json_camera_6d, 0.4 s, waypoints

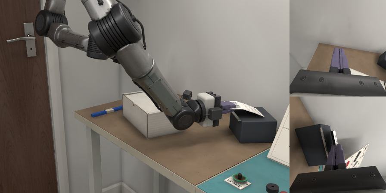R 261 31 1062, 92 -12 37, 1 -95 -32, 0. L -25 -163 1240, 73 -1 69, 66 27 -70, 0. Base. Camera 480, 0 -95 -32
{"right": {"position": [0.261, 0.031, 1.062], "rotation": [-0.385, -0.299, 0.873, 0.009, -0.947, -0.320], "gripper": 0.000}, "left": {"position": [-0.025, -0.163, 1.240], "rotation": [0.181, -0.962, -0.204, 0.662, 0.272, -0.698], "gripper": 0.000}, "base": [0.000, 0.000, 0.000]}

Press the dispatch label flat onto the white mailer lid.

{"right": {"position": [0.238, -0.011, 1.055], "rotation": [-0.417, -0.293, 0.860, 0.009, -0.948, -0.319], "gripper": 0.000}, "left": {"position": [-0.001, -0.154, 1.230], "rotation": [0.420, -0.907, -0.029, 0.633, 0.316, -0.707], "gripper": 0.000}, "base": [0.000, 0.000, 0.000]}
